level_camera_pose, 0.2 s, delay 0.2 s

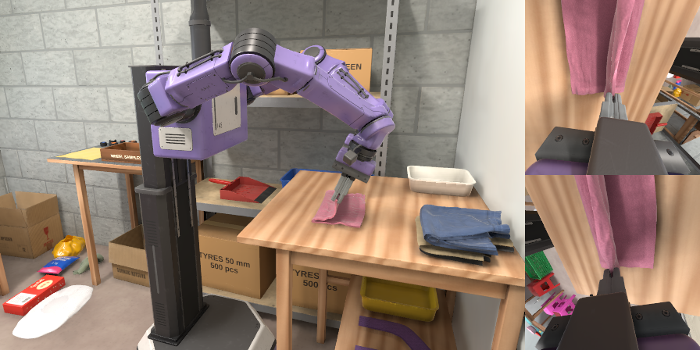R 194 317 888, -35 93 13, 87 38 -32, 4. L 261 317 1096, -36 92 13, -87 -38 31, 3. Base. Camera 393, 0 28 96, 100 1 0
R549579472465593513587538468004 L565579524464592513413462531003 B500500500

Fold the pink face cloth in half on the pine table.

R554586470456589516583546469001 L571585522456589516417454530001
